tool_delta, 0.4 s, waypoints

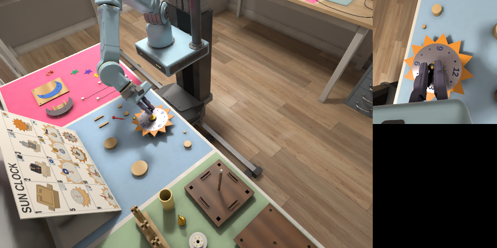R -184 628 567, 61 71 -34, -49 0 -87, 12. Base. Camera 1525, -5 79 62, 100 6 0

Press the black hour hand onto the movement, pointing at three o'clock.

R496501504500500500488 B500500500
